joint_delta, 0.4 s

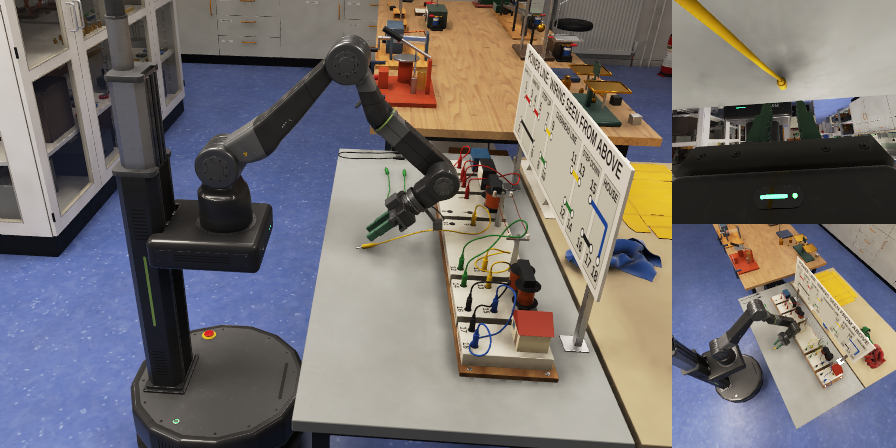R joints 3 56 74 -4 98 -4, 464 -104 52, -74 -2 -67, 3 -100 0, 30. Torso joints 425. Base. Camera 452 -1514 854, -5 87 -49, 100 7 2

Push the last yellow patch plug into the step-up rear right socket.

R497533503495462497500 B500500500
